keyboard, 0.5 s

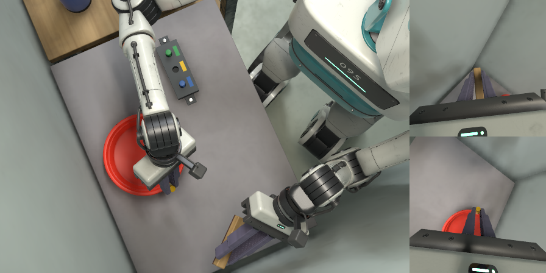R -81 1156 -12, 0 92 -38, -71 -27 -65, 13. L 44 1059 -151, -63 56 -54, -78 -48 41, 21. Base. Camera 1268, 0 100 8, 100 0 0

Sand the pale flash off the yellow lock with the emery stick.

R> d35 r21 s29 i3 e23 l29 x13 L> x21
